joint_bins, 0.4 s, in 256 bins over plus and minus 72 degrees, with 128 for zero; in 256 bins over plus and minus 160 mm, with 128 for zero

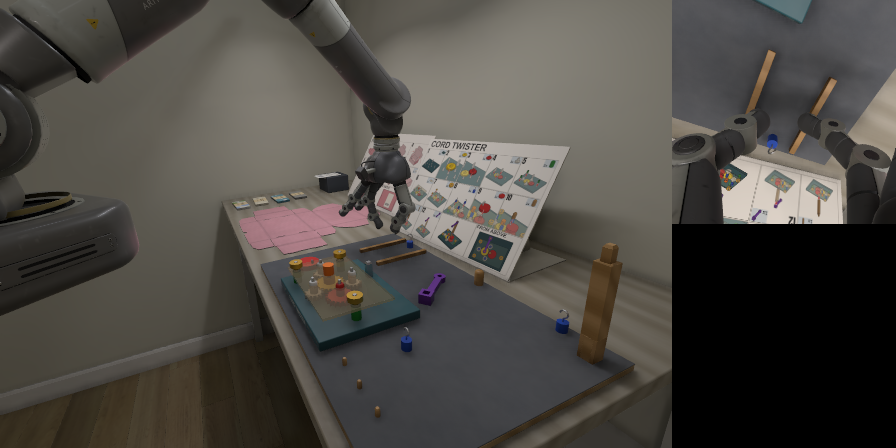R joints 23 51 5 80 -19 59 -109, 669 -213 102, 0 3 -100, 26 97 3, 27, tips 0 -26 176, 30 122 159, 0 24 178, -30 123 158. Torso joints 804. Base. Camera -63 -547 374, 79 52 -32, 53 -85 -8

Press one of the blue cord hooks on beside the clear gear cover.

130 148 132 93 118 148 98 45 128 128 128 128 128 128 128 128 128 128 128 128 128 128 128 128
